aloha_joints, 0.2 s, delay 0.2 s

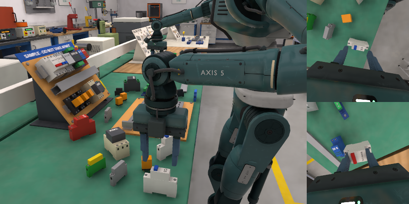R joints 70 69 -87 74 87 -73 -66, 459 -505 126, 0 0 -100, 95 -32 0, 44. L joints -43 62 24 124 61 -83 -72, 256 424 104, 1 0 -100, -100 2 -1, 58. Torso joints 493. Base. Camera 171 865 420, 21 -91 -37, -98 -22 0
[-0.758, 1.082, 0.427, 2.160, 1.065, -1.452, -1.259, 0.53, 1.220, 1.203, -1.518, 1.292, 1.524, -1.275, -1.150, 0.40, 0.493, 0.000, 0.000, 0.000]

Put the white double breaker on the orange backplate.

[-0.757, 1.083, 0.422, 2.158, 1.063, -1.450, -1.258, 0.53, 1.313, 1.203, -1.533, 1.582, 1.472, -1.370, -0.906, 0.32, 0.493, 0.000, 0.000, 0.000]
